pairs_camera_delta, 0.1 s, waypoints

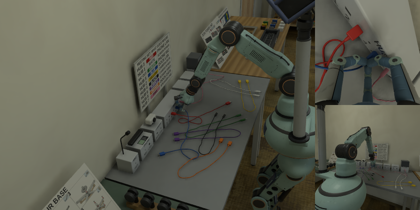R 140 20 2001, -34 64 69, 2 -73 68, 0, tips 0 -8 134, 6 3 129, -7 6 134. Base. Camera 1977, -9 -83 -55

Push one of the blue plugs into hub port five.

position x=+0 y=+0 z=+0 rotation rx=+0.0 ry=+0.0 rz=+0.0 grip=+16 thumb thumb_x=+0 thumb_y=-7 thumb_z=-1 index index_x=+9 index_y=+5 index_z=+4 middle middle_x=-7 middle_y=+2 middle_z=-2 | base forward=+0 left=+0 turn_left=+0.0
